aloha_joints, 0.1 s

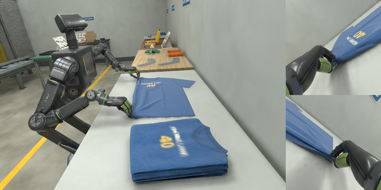R joints -27 38 14 142 -164 52 -152, 391 -310 30, 47 -1 -88, 88 -1 47, 0, tips 16 45 122, 20 60 126, 3 58 126, -12 51 121, -28 52 109. L joints 31 91 -69 141 -17 -52 100, 395 308 30, 47 0 -88, -88 1 -47, 0, tips 17 -44 122, 22 -60 127, 4 -56 125, -13 -51 122, -27 -52 109. Torso joints 329. Base. Camera 542 -1119 503, -7 91 -41, 100 4 -8
[0.536, 1.583, -1.199, 2.466, -0.294, -0.904, 1.752, 0.00, 0.017, -0.044, 0.122, 0.022, -0.060, 0.127, 0.004, -0.056, 0.125, -0.013, -0.051, 0.122, -0.027, -0.052, 0.109, -0.467, 0.665, 0.252, 2.477, -2.857, 0.903, -2.647, 0.00, 0.016, 0.045, 0.122, 0.020, 0.060, 0.126, 0.003, 0.058, 0.126, -0.012, 0.051, 0.121, -0.028, 0.052, 0.109, 0.329, 0.000, 0.000, 0.000]

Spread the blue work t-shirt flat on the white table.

[0.527, 1.586, -1.209, 2.469, -0.315, -0.909, 1.765, 0.00, 0.019, -0.069, 0.109, 0.020, -0.038, 0.118, 0.004, -0.047, 0.121, -0.013, -0.051, 0.122, -0.027, -0.052, 0.109, -0.490, 0.652, 0.265, 2.482, -2.855, 0.891, -2.659, 0.00, 0.019, 0.069, 0.109, 0.019, 0.039, 0.118, 0.004, 0.048, 0.121, -0.012, 0.051, 0.121, -0.028, 0.052, 0.109, 0.328, 0.000, 0.000, 0.000]
